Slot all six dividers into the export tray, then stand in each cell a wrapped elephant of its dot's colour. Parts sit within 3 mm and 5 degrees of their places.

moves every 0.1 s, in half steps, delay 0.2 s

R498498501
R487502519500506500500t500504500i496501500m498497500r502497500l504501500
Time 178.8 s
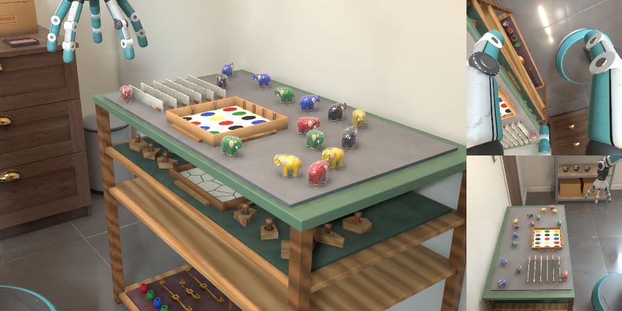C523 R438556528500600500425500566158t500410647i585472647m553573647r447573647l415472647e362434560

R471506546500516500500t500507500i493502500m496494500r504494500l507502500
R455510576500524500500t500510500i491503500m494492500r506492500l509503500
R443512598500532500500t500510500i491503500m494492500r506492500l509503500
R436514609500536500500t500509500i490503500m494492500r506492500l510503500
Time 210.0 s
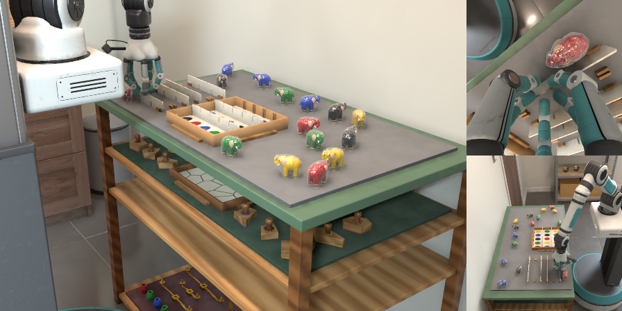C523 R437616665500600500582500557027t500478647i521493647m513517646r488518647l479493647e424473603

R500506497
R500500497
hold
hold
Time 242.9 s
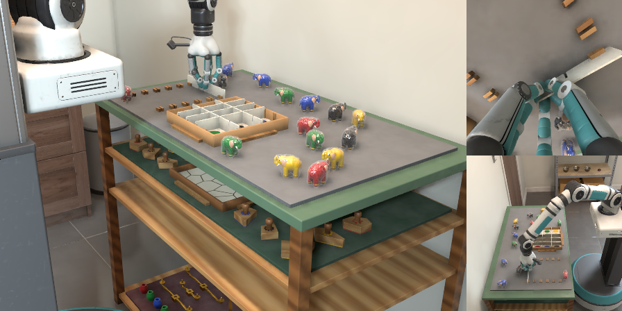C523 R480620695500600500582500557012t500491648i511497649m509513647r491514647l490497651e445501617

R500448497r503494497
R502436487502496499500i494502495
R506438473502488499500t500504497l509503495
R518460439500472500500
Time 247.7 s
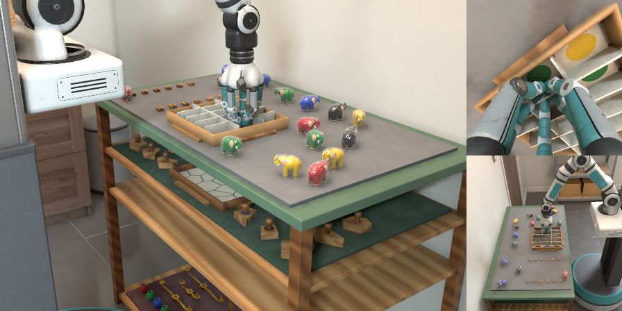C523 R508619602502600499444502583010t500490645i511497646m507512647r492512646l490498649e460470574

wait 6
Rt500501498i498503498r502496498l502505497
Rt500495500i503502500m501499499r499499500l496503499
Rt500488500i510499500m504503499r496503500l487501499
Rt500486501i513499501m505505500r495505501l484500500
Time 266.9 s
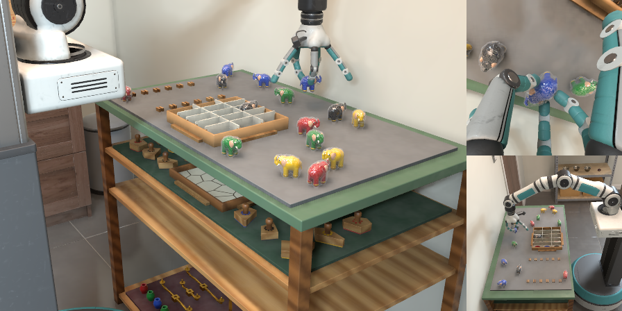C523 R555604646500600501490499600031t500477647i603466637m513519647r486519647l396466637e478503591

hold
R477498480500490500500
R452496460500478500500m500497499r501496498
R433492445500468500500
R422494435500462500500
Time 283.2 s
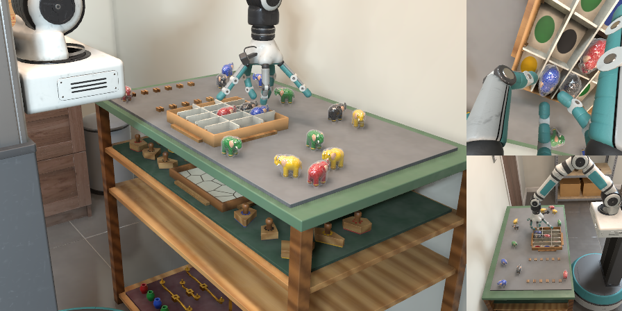C523 R524607615499600500497500600042t500471647i611464631m517523647r483524646l387463629e461472576

R612498497500582500500
R614498496502584499500
R614498496500584497500
R611498499500580497500i502499498
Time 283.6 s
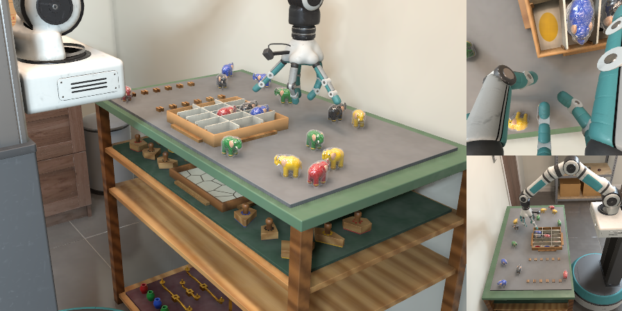C523 R546607615499600500550501586042t500471647i611464631m517524647r483524646l387463629e473484577

R598498499502572499500
R585498500502562499500i501499499
R575500498500556497500
R562512498500546497500
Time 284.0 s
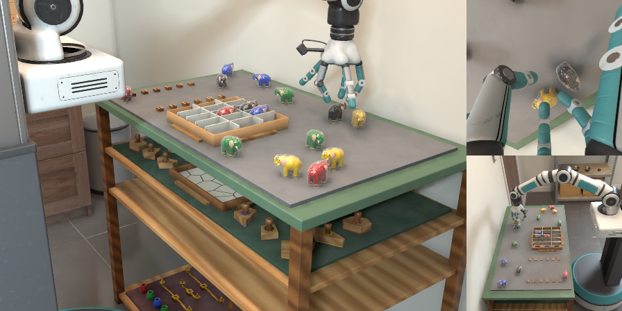C523 R572607615499600500593501537042t500471647i613463629m517524647r483524646l387463629e485502577

R547522499500534497500
R523516499502518499500
hold
hold
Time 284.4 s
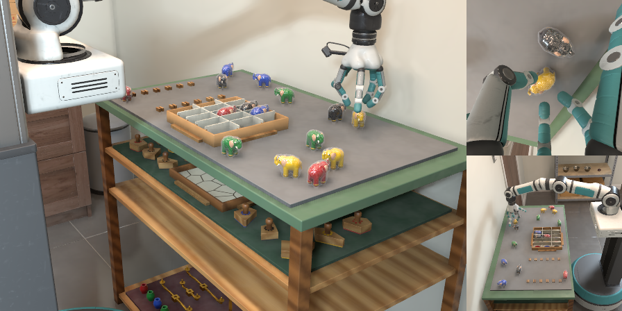C523 R584611614500600500600500507042t500471647i613463629m517524647r483524646l387463629e492522577

hold
hold
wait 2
R497496500
hold
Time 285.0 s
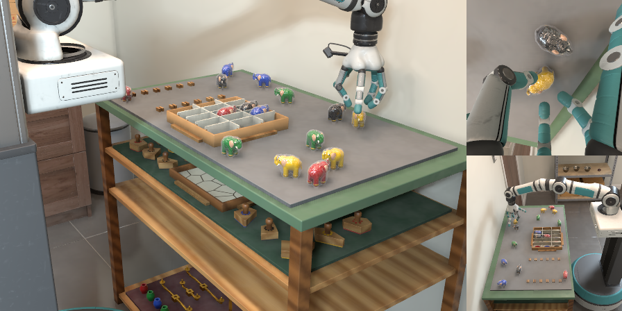C523 R584611614500600500600500506042t500471647i613463629m517524647r483524646l387463629e492524577

hold
R497502497
R496518495
R495532494
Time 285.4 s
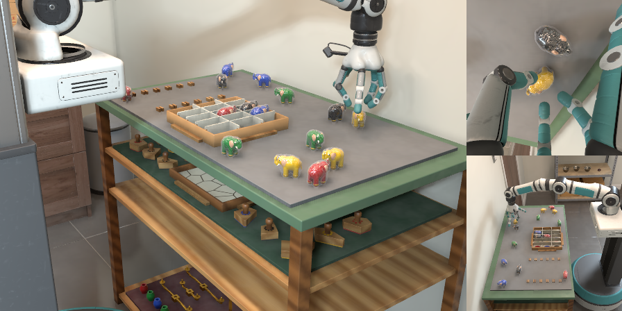C523 R584611615500600500600500506042t500471647i613463629m517524647r483524646l387463629e492524577

R496532495
R497522497
R499508498
R499500498
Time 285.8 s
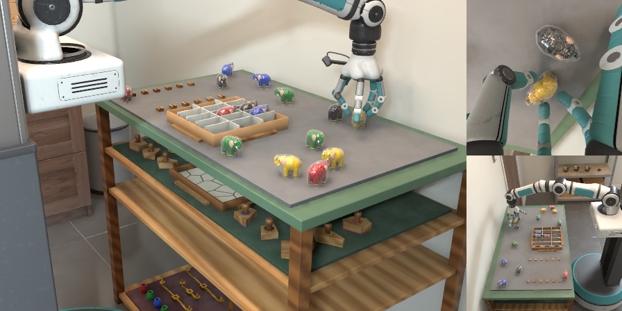C523 R584617614500600500600500506042t500471647i613463629m517524647r483524646l387463629e493526577

hold
hold
Rt500504500m498497500r502498500
Rt500507500m496494500r504495500
Rt500507500m494492500r505492500
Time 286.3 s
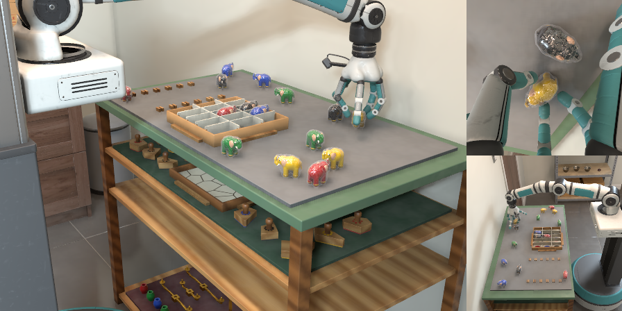C523 R584618614500600501600500506042t500471647i613463629m517524647r483524646l387463629e493527577

Rt500505500m497495500r502496500
Rt500501499m499499499r500499499
Rt500504498i498501502m499498498r501498498l503501502
Ri497501503l504502504
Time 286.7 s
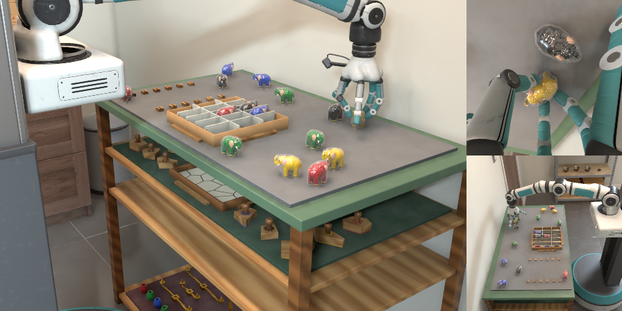C523 R584618614500600501600500506031t500477648i613463629m514519648r486520647l387463629e493527577

Ri496501503l506502505
Ri497501503
Ri497501502l504501503
R497494497i496501503l503501502
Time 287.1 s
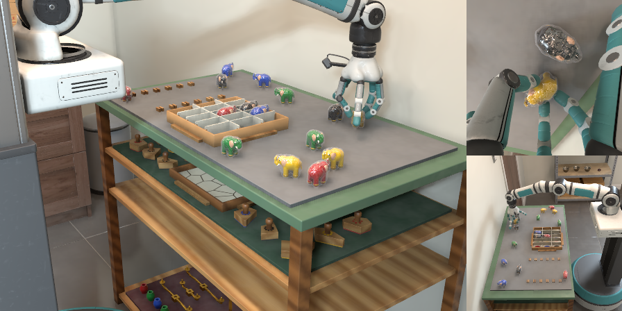C523 R584618614500600500600500506031t500477647i609464632m514519647r486520646l392465633e493527577

R497490497
R499480498i497501503
R499466498
R497454500
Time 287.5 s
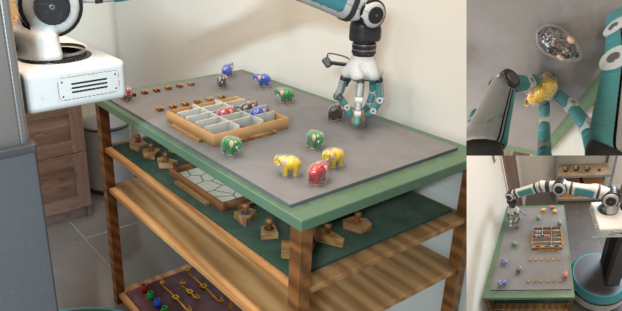C523 R584617614500600500600500506031t500477647i606465635m514519647r486520646l396466636e493526577

R497450500i502500498l501500501
R499454498
R497462497
R497474497
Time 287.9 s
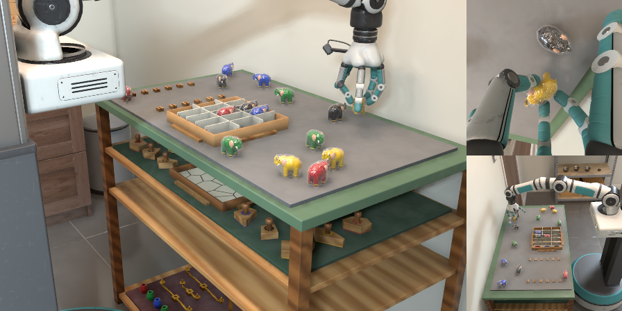C523 R584609614500600501600500506031t500477647i605466636m514519647r486520646l396466636e492521577

hold
R497496500498502501500
hold
hold
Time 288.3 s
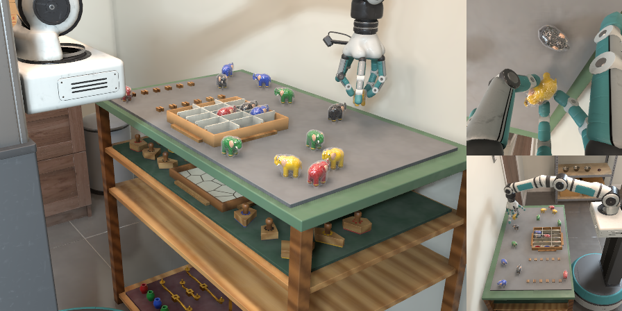C523 R584604614500600500600500506031t500477647i603467638m514519647r486520646l397466637e491518576

R497500497
hold
hold
hold
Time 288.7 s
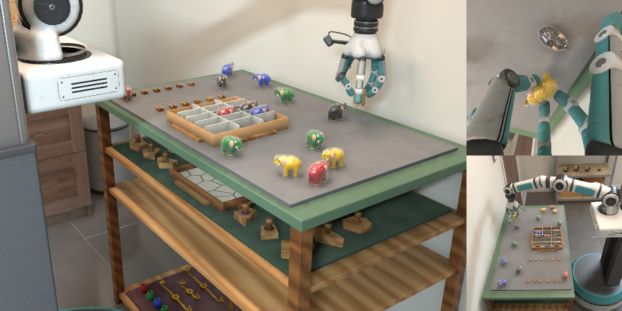C523 R584604614500600500600500505031t500477647i603467638m514519647r486520646l397466637e492519576

R497498497
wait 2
R499498498
R496498498502496499500
R475498496502474499500
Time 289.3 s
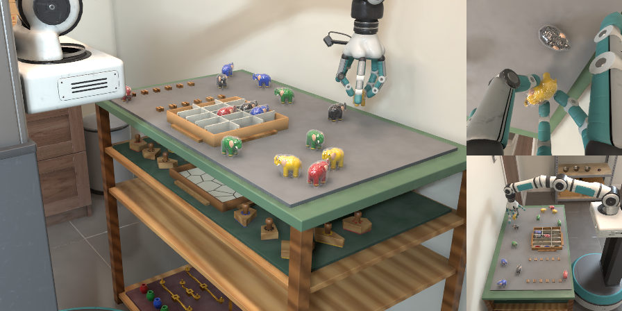C523 R584604614500600500600500505031t500477647i603467638m514519647r486520646l397466637e492519576

R451496493500450500500
R431494491500430500500
R423496491500418500500
R416496489500412500500
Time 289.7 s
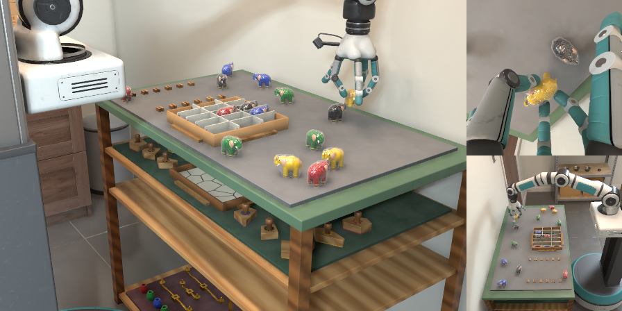C523 R579604613500600500597500525031t500477647i603467638m514519647r486520646l397466637e489509576

R413496489500410500500
R413496489500408500500
R413498489498406501500
R413498489498408501500
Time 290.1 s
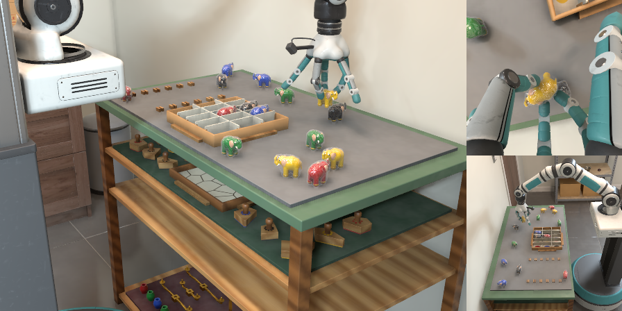C523 R559603611501600501555499584031t500477647i603467638m514519647r486520646l397466637e479490574

R414496490498408501500
R414496490500408500500
R416498489500408500500
R424514489498420501500t500504498m500497499r501499500
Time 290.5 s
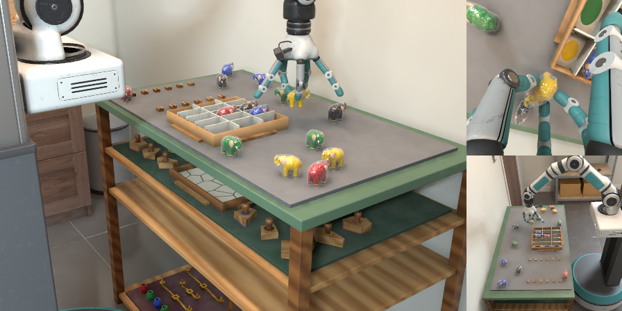C523 R540603609500600500487500599031t500477647i603467638m514519647r486520646l397466637e470478573

R440534492498436501500
R465548493500462500500
R486552496501486502500
R499536498
